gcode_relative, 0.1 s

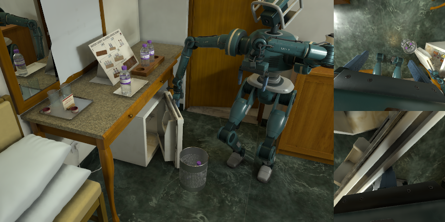R 154 -580 490, -5 0 -100, -95 -30 5, 0. L 474 81 993, 0 0 -100, 0 -100 0, 110. Base. Camera 1659 496 1580, -67 -53 -53, -62 79 0

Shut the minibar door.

T1 G91 G1 X8.0 Y-5.8 Z0.4 A-2.2 B-1.9 C-0.2 S0.0
